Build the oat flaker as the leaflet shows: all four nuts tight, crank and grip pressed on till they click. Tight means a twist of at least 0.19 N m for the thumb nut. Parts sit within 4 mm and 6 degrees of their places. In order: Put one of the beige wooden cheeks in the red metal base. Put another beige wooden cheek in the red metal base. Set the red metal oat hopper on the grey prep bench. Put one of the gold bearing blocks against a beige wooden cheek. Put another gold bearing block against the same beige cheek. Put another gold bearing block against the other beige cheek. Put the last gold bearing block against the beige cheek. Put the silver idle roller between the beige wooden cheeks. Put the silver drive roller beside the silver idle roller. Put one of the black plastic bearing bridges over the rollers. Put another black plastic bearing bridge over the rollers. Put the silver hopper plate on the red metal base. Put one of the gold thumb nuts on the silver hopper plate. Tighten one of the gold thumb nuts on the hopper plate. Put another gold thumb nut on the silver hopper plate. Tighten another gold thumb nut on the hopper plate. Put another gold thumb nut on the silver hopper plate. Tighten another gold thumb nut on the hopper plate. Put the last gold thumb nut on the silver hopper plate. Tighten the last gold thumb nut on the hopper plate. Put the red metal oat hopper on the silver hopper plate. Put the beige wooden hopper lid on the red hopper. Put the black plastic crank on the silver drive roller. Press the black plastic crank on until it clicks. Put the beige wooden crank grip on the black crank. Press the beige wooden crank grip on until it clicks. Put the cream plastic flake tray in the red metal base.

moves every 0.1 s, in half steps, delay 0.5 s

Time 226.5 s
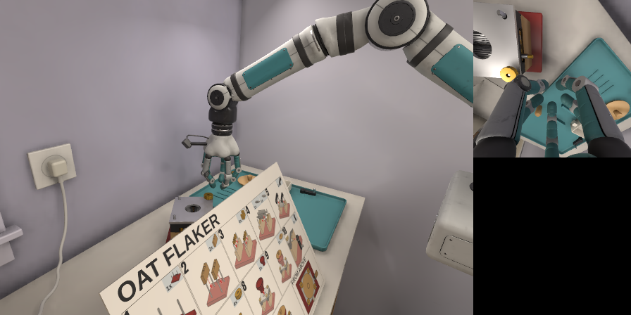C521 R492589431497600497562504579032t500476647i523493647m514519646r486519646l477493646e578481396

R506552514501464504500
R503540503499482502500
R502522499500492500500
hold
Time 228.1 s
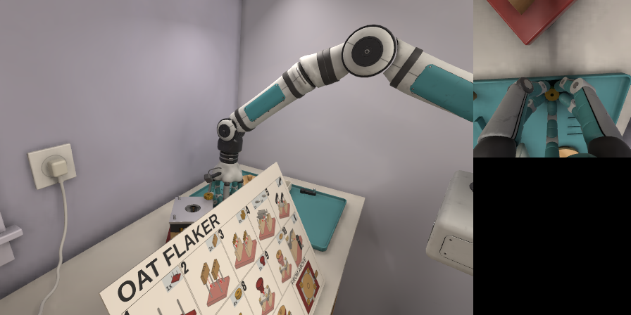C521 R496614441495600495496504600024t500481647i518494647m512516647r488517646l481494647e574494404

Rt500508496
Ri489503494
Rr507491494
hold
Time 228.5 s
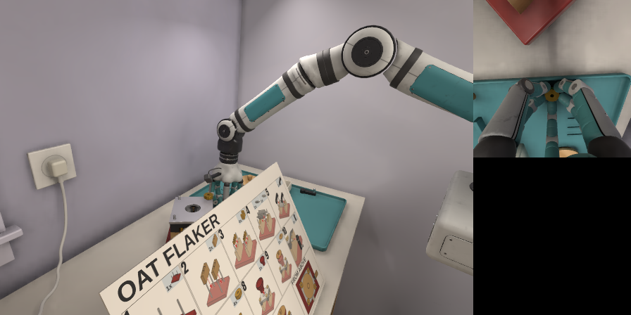C521 R496614442495600495496504600022t500482646i517495647m511515646r488516646l482494646e574494404

R502492499
R502472499500494500500
R502448499502486501500
R501424496503466503500
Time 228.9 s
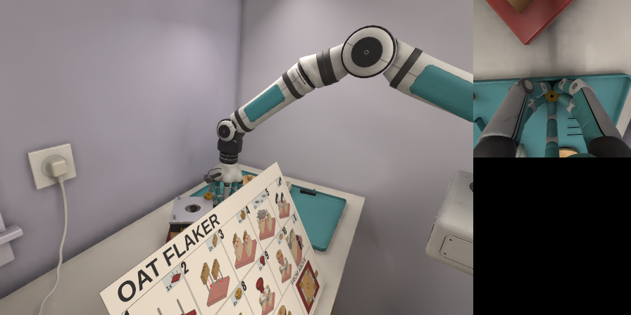C521 R496614442495600495496504600021t500482646i517495646m511515646r489516646l482494646e574494404

R498412491505444504500
R496412486507434504500
R494424479508432502500
R489438472506430500500
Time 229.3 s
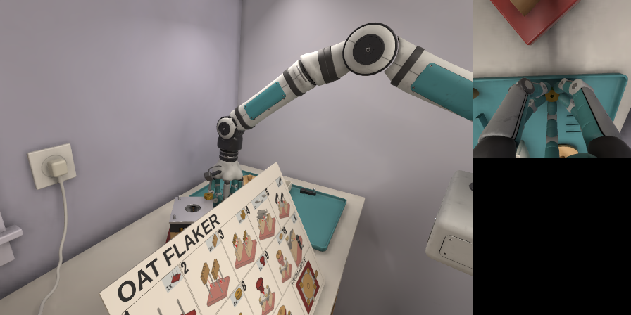C521 R496607441494600496488503599021t500482646i517495646m511515646r489516646l482494646e575491403

R486446469506430500500
R483456464504430499500
R483462460504430499500
R481468457504432499500
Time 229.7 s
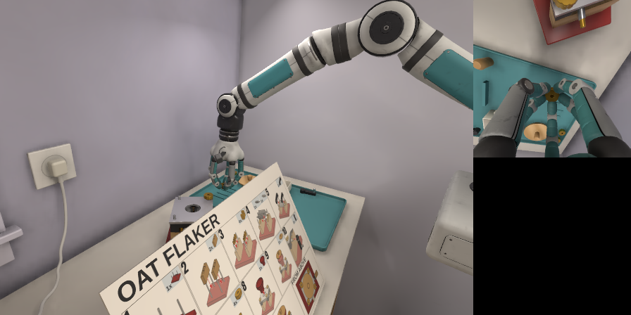C521 R494590438494600498443498582021t500482646i517495646m511515646r489516646l482494646e579482398

R479472456505432497500
R480478455503430497500
R480482455503430497500
R480486455503432497500
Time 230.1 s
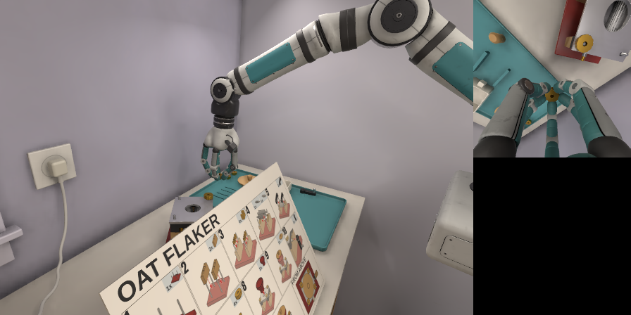C521 R490582431495600499412496548021t500482646i517495646m511515646r489516646l482494646e580479394

R480486455503432497500
R479488452502430499500
R479488452502430499500
R479490450503430497500
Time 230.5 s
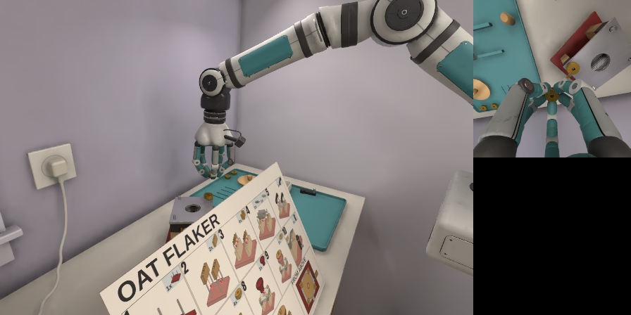C521 R485577421497600500400497498021t500482646i517495646m511515646r489516646l482494646e578479389

R477492450503430497500
R478496448501432496500
R476496445501432496500i490504494m492492494r508491493
R475498443501430496500
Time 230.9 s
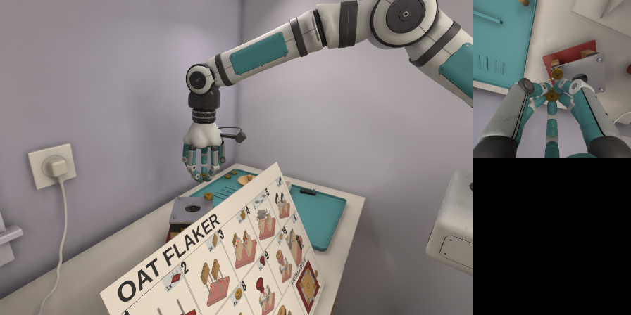C521 R480575411499600501414500449021t500482646i517495646m511515646r489516646l482494646e575480384

R472502440501430496500
R472516438501434496500
R473528442501440496500
R484538462501458496500
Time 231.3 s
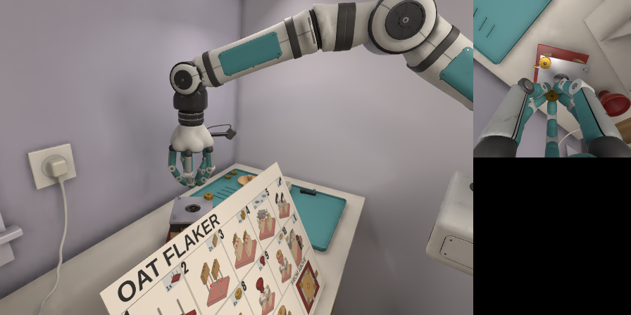C521 R475574400501600503450503413021t500482646i517495646m511515646r489516646l482494646e571484379

R496538484499476496500
R502524499499490498500
hold
hold
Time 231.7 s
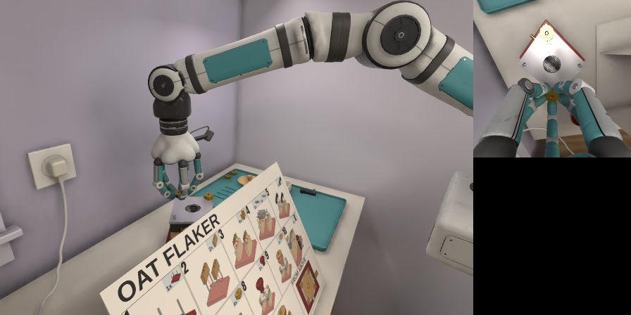C521 R468578387503600505498505400021t500483646i517495646m511515646r489516645l482494646e566491373

hold
hold
hold
R504498501499500502500
